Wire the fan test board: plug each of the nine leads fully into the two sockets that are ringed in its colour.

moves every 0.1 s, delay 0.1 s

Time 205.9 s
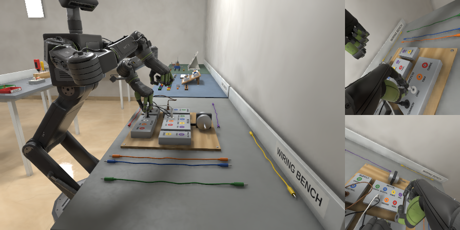C519 R490550494498599516597506475014t517526606i517568608m507544574r490541566l479539559e438520424 L470580498510599505417506556000t515463624i524453624m508444627r490457556l478458551e469518581

R508497555493513501500e542471562
R508500553493513501500e533464562 Le500500499
R507501548494512500500e523465561
R505502537495509500500e513472547
R503501524497506500500e506480532
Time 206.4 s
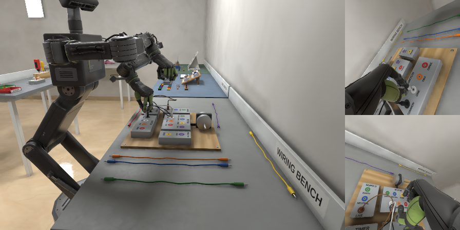C519 R496549521499600503587502451014t517526606i517568608m507544574r490541566l479539559e459505457 L470580498510599505417506556000t515463624i524453624m508444627r490457556l478458551e469518581

R501500511e502490515
hold
hold
hold
hold
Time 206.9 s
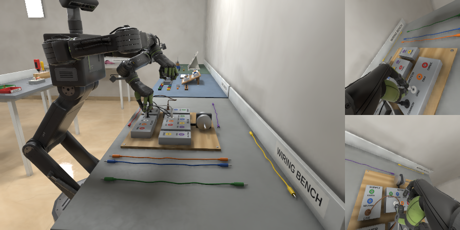C519 R497550527499600500584501447014t517526606i517568608m507544574r490541566l479539559e460499465 L470580498510599505417506556000t515463624i524453624m508444627r490457556l478458551e469518581

hold
L499500500503500499500
L498501499506500497500
L498501497509500496500e497503482
L497502496511500495500e496510481
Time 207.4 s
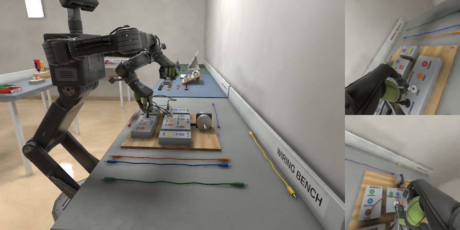C519 R497550527499600500585501447014t517526606i517568608m507544574r490541566l479539559e460499465 L470580498513599510417505556000t515463624i524453624m508444627r490457556l478458551e468517579

L497502496510500496500e495511481
L498501498507500497500e496507486
hold
hold
L499499501
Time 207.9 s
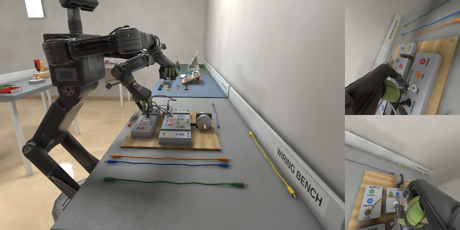C519 R497550527499600500585501447014t517526606i517568608m507544574r490541566l479539559e460500465 L469581497518596523417502556000t515463624i524453624m508444627r490457556l478458551e467521571

hold
hold
L499500500e499506500
L499502500500500501500e499510502
R499499501 L500503500e499511503
L500503501e499512504
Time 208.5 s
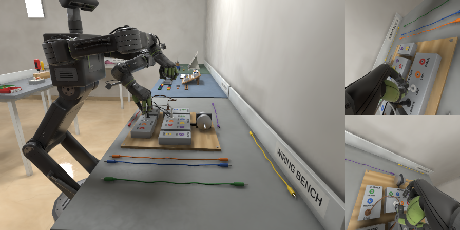C519 R497550527499600500585501447014t517526606i517568608m507544574r490541566l479539559e460499465 L469582497517596523418501557000t515463624i524453624m508444627r490457556l478458551e466523571

L499504501e498512502
L499504501500500501500e498512502
L500503500e498511503
L500503501e498510502
hold
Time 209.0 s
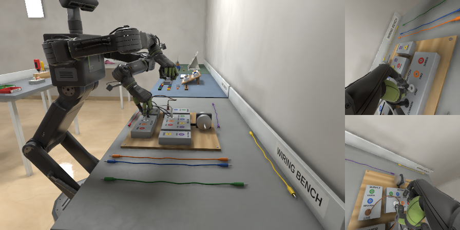C519 R497550527499600500585501447014t517526606i517568608m507544574r490541566l479539559e460499465 L470584497516596523418500557000t515463624i523453624m508444627r490457556l478458551e465529572

hold
hold
L499501501e499506502
L499503501e498509502
L498505502e497511502
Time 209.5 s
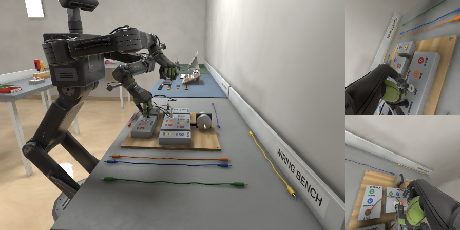C519 R497550527499600500585501447014t517526606i517568608m507544574r490541566l479539559e460500465 L470584497516596523418500557000t515463624i523453624m508444627r490457556l478458551e465531573

L498506502e496513501
L498508502501500501500e496514502
L499510502e496513502
L499510502e496512502
L499507503e496511502
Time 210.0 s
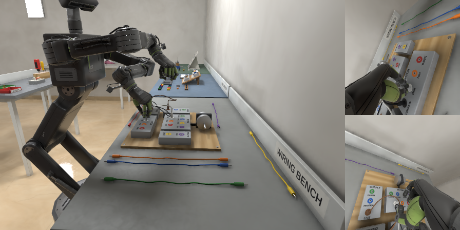C519 R497550527499600500585501447014t517526606i517568608m507544574r490541566l479539559e460499465 L469586497516596523418500557000t514463624i523454624m508444627r490457556l478458551e463537573

L498507503
hold
hold
R500500493500502500500t500502500i501498499e498494495 Lt503483494i498504498m498511495r500500501l500500501
R500501484500503500500t500505499i501495498m500500498r500500498l500500499e495487488 Lt502493497i501494501m499503497r500502503l501501503
